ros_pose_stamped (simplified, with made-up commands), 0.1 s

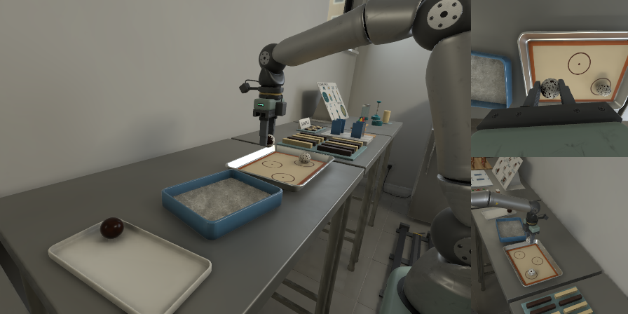R 510 -58 1007, 0 0 -100, 11 -99 0, 35. Base. Camera 148 576 1183, 57 -76 -30, -79 -61 4
pose: {position: {x: 0.5097, y: -0.0581, z: 1.0069}, orientation: {x: -0.998, y: -0.057, z: 0.002, w: 0.002}}
gripper: {position: 0.0355}
base: {forward: 0.0000, left: 0.0000, turn_left: 0.000}

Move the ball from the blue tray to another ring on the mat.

pose: {position: {x: 0.5224, y: -0.1045, z: 1.0032}, orientation: {x: -0.998, y: -0.058, z: 0.001, w: 0.001}}
gripper: {position: 0.0347}
base: {forward: 0.0000, left: -0.0002, turn_left: 0.000}
